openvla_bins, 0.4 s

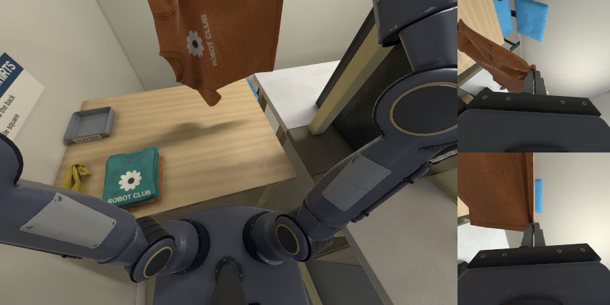R 135 -467 361, -23 -48 85, -16 -84 -52, 3. L -173 -408 297, 29 -49 82, -13 -87 -48, 3. Base. Head -5 58. Camera 586, 0 -53 -85

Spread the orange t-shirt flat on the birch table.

128 128 128 128 128 128 0 128 128 128 128 128 128 0 128 128 128 128 128
